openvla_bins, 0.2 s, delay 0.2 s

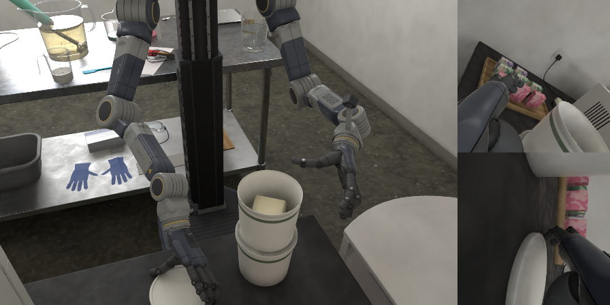R -108 310 827, -35 93 -5, 85 30 -44, 96, tips 15 -36 106, 21 130 107, 4 130 108, -13 131 105, -30 124 85. L 174 68 794, -88 43 -22, -44 -55 71, 96, tips 15 36 106, 21 -130 107, 4 -130 108, -13 -131 105, -30 -124 85. Camera 750, 0 -79 -61

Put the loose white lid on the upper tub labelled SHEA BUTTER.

128 128 128 128 128 128 255 128 125 126 128 131 125 128 131 126 128 130 127 128 131 125 128 128 128 128 128 128 255 128 128 128 128 128 128 128 128 128 128 128 128 128 128 128
